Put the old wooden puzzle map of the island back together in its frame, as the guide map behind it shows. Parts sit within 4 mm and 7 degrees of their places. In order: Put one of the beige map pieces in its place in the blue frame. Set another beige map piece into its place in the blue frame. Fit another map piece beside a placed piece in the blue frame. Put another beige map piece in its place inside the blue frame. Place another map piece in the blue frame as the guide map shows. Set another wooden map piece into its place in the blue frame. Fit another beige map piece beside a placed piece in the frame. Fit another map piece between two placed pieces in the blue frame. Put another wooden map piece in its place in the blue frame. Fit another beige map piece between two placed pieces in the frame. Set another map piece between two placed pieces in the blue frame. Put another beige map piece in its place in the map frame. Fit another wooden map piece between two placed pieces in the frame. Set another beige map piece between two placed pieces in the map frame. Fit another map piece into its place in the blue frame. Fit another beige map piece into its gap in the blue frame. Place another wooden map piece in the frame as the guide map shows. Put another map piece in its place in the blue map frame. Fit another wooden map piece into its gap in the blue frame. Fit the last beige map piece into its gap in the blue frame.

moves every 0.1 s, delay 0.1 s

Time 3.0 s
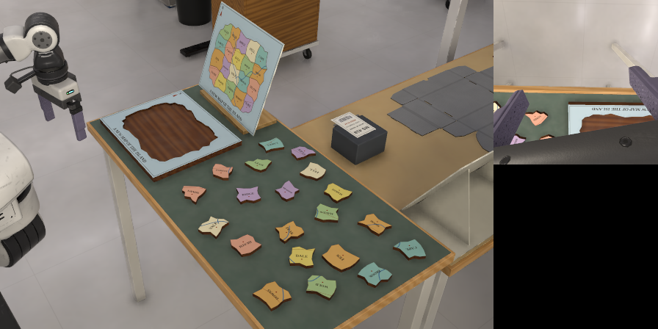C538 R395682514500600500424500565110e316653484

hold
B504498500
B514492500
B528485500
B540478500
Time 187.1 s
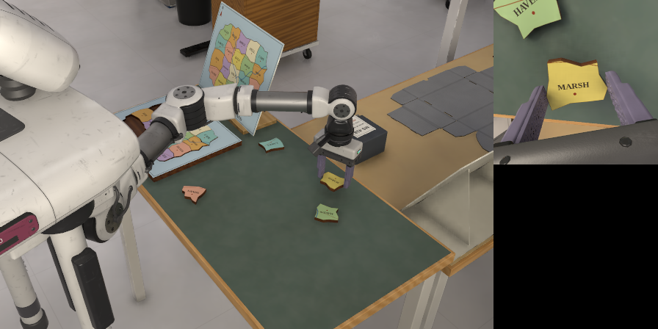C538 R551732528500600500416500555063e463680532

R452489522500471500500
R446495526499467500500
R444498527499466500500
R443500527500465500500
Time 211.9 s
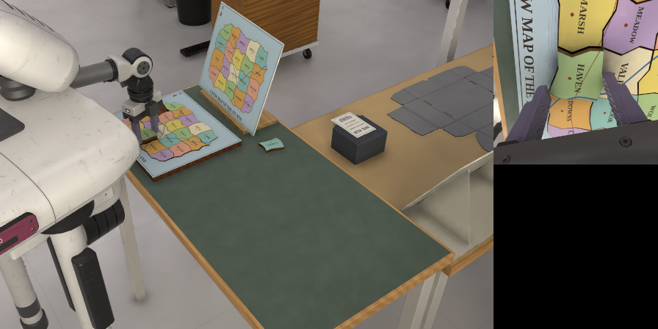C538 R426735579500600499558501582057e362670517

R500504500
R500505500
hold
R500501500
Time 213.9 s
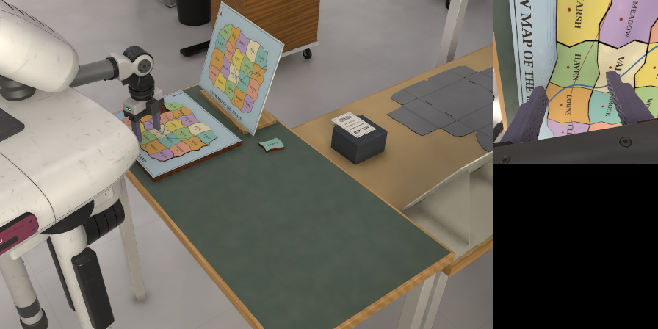C538 R428732578500600500560500580064e362669517

R542495488500518500500
R551498485500522500500
R558500482500525500500
R561501482500527500500
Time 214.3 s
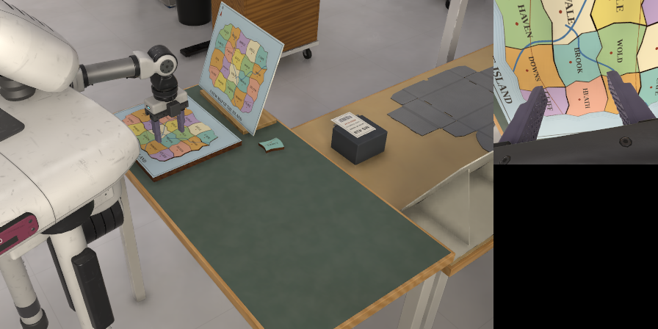C538 R446730573499600499579501561074e370667523

R562501482500527500500
R561500483500527500500
R561500484500527500500e545507521
R562500485500527499500
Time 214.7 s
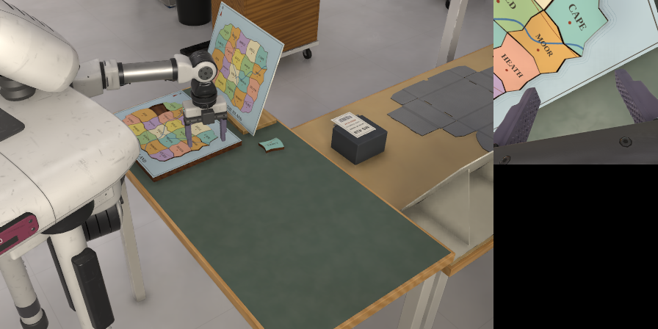C538 R473731565499600500597501525082e387668533

R563500487499527499500
R563500493500527500500
R560502505500526500500
R554505518500523499500
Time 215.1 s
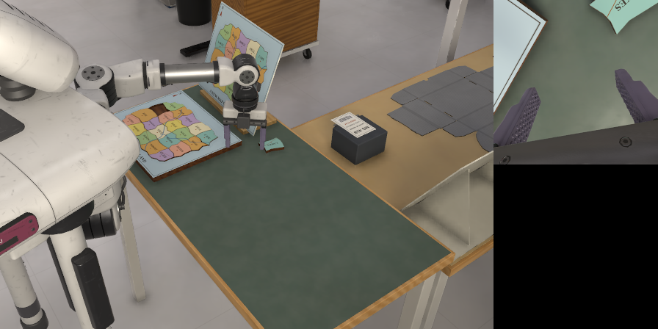C538 R499731561498600499599501485082e410671540

R538508528501516499500
R523510532501510499500
R510511526501505500500
R503511517501502500500
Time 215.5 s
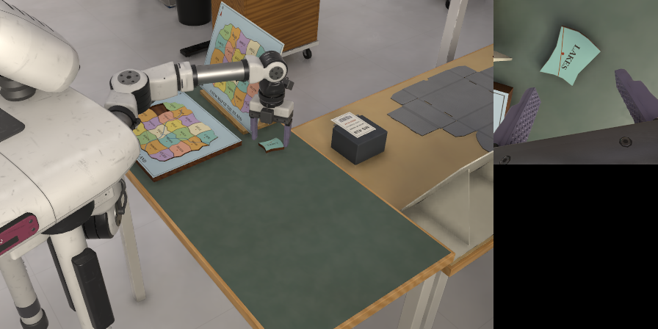C538 R514734572499600499593501463082e430675541

R500509509
R500506504
hold
R499501500
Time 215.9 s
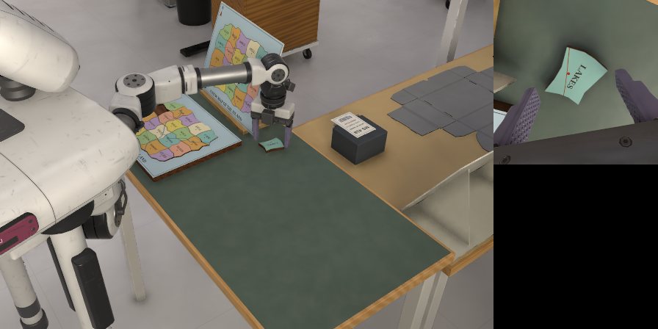C538 R515738575499600500593501462082e432677541

hold
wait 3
R500501500
R500502500500499500500
R500503500
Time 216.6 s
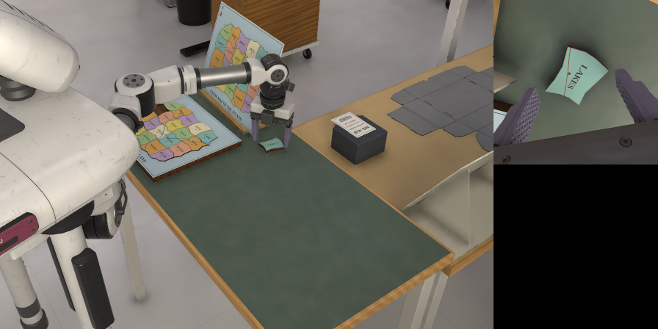C538 R514738575499600500593501463082e432677541

R500504500
R500505500
R500505500
R500504500
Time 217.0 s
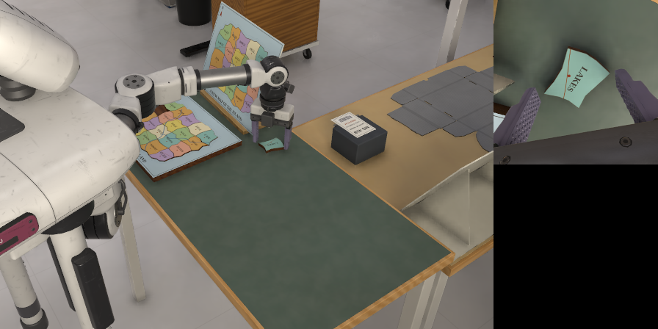C538 R514739575499600500593501463082e432678541

hold
R500501500
R500500500500500500482
hold
hold
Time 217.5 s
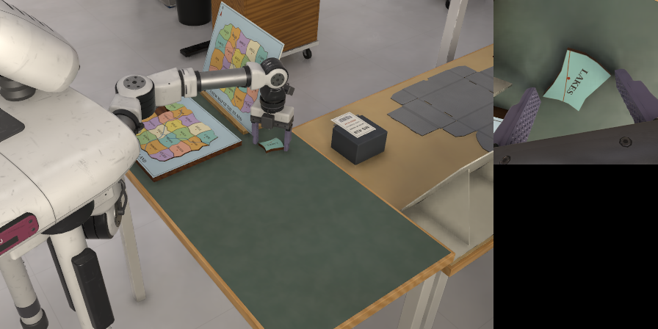C538 R514741575499600500593501463082e432679542

hold
hold
hold
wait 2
R500496500
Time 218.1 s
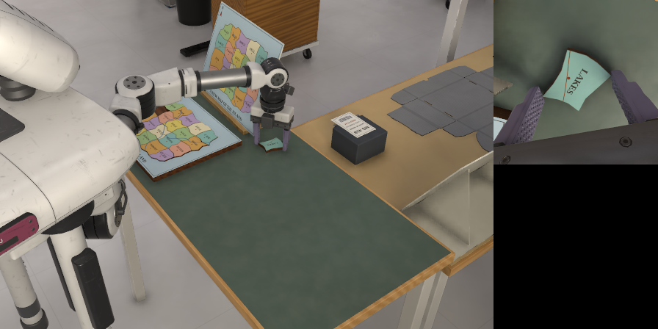C538 R514741575499600500593501463074e432679542

R500491500
R499485498
R498481494500499500500
R495479484499496500500
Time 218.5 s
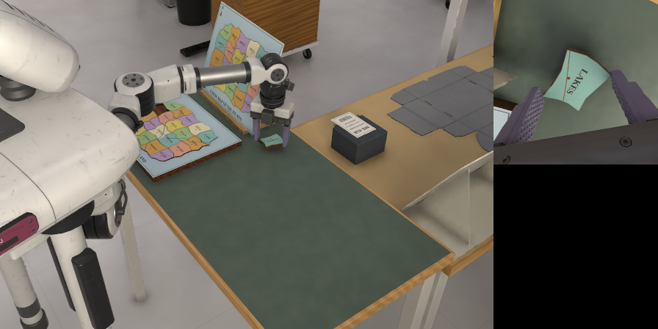C538 R514736575499600500593501464074e432677541

R489480475499493500500
R475487473500485500500
R462493477500478500500
R452497495499472500500
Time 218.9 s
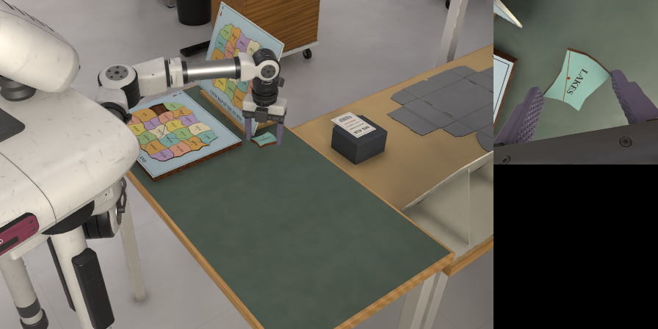C538 R507729565499600500598501479074e423671541

R447499515499469500500
R447500529499468500500e459500493
R449500535500469501500e466502493
R451501538500470501500e472501493
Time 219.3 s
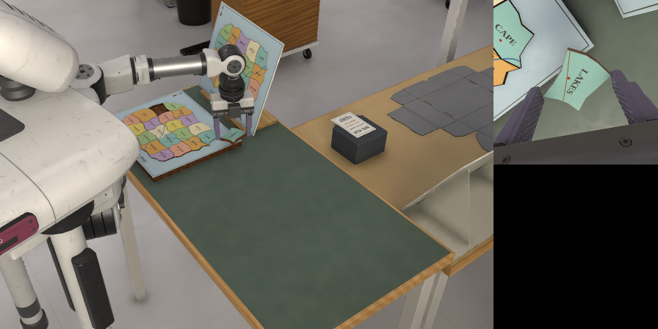C538 R485728572500600499597501524074e404669539

R452501540500471501500
R452500540500472500500
R453499540501472500500
R453500541501472500500
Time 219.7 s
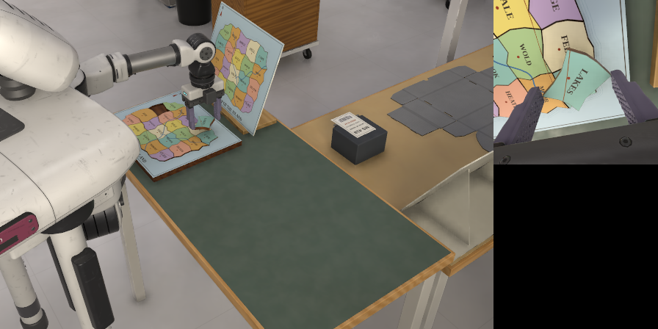C538 R465729588499600499579501562074e394669536

R454500541500472500500
R454500541500472501500
R455500540500472501500
R460500536501475501500
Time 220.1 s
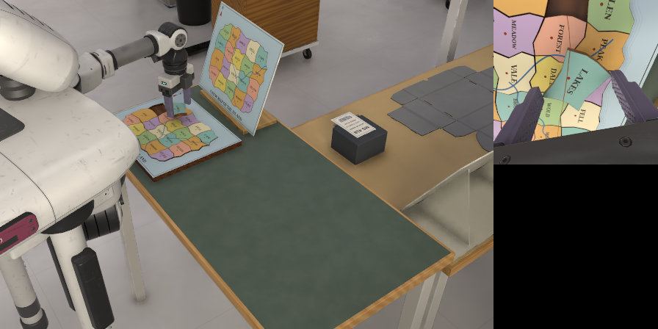C538 R445729606499600498546502589074e391670535

R466500530501479500500
R476502522501485500500
R485504514500491500500
R494507507500496501500
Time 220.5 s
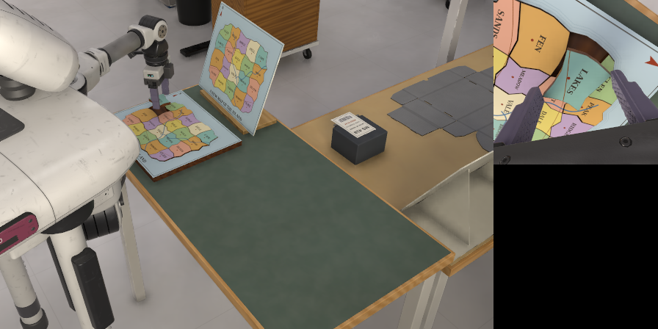C538 R432729617500600499520501598074e393672536

R498509502
R500510500
R499510500
R500508500
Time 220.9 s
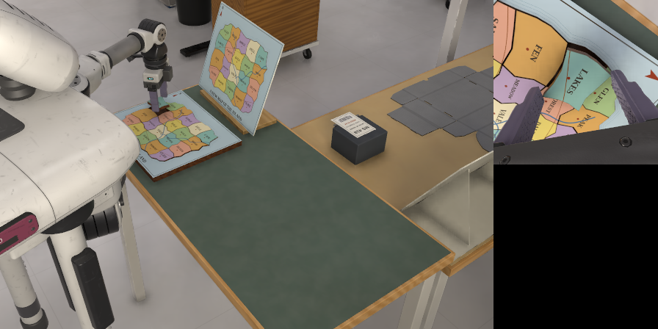C538 R431733618499600499518502598074e394674537

R500506500
hold
R500501500
hold
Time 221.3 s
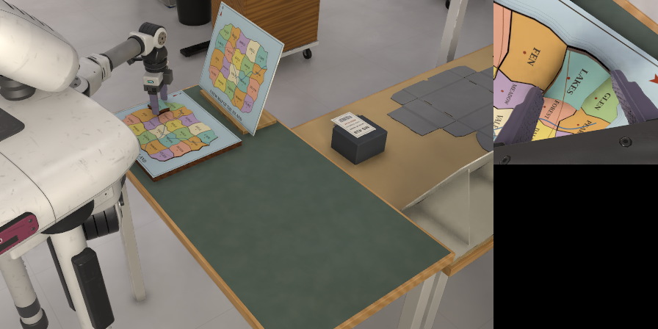C538 R431735618499600499518502598074e394675537

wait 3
R500502500500499499500
R500504500
R500505500
R500504500
R500503500
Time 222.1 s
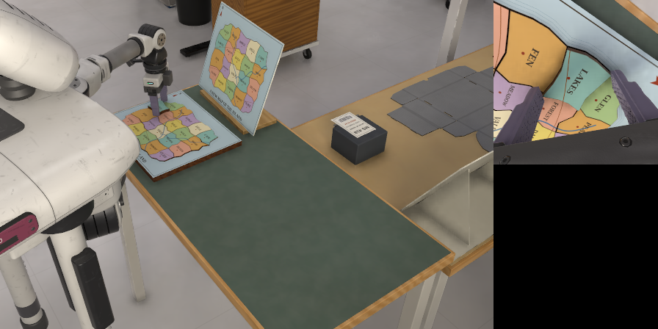C538 R431736618500600499517501598074e394676537

R500502500
hold
hold
hold
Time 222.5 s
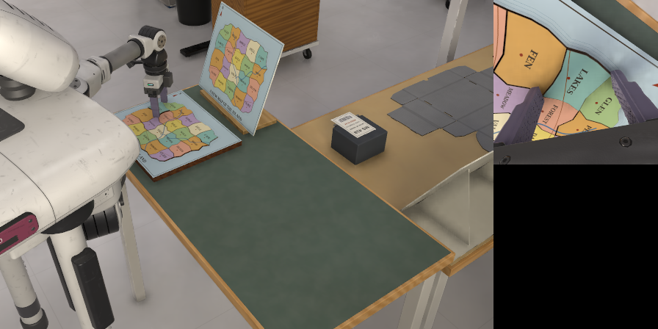C538 R431737618500600499517501598074e394676537

R500500500500499500510
R500500500500499500507
hold
hold
hold
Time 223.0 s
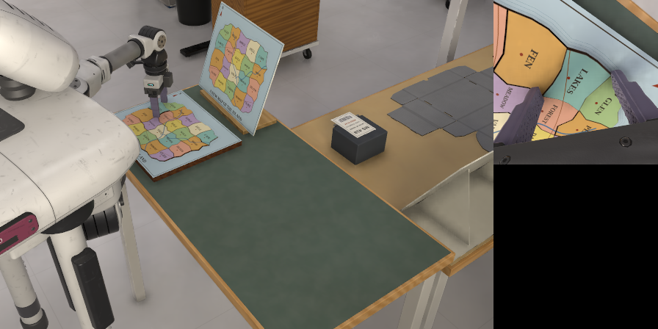C538 R431738618500600499516501599081e394676537

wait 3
R500494500
R500487500500500500509
R500477500
R500472500
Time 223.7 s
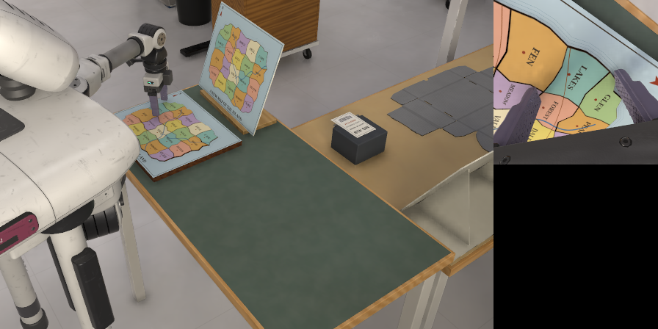C538 R431735618500600499516501599081e394675537

R500468500
R501469500
R501475500
R500484500
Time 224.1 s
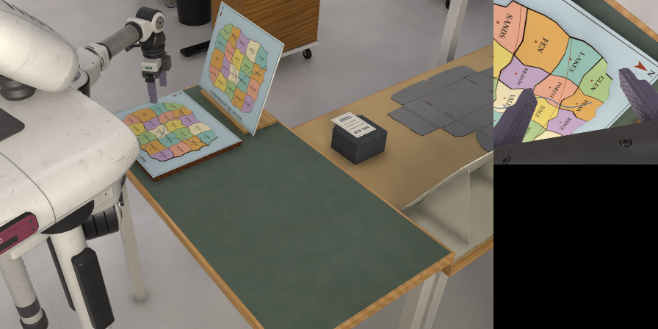C538 R431722618500600499516501599090e395669536

R500492500
hold
R500500500
hold
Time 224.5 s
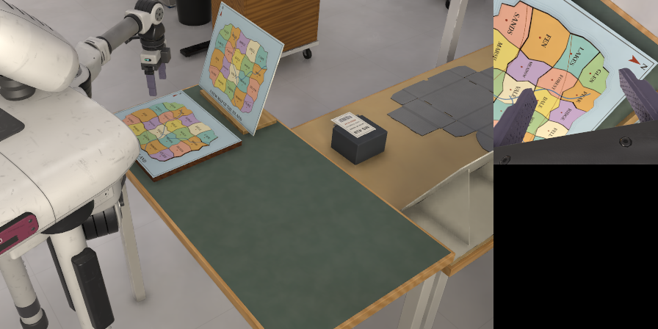C538 R431718618500600499516501599090e397667536

hold
hold
hold
hold
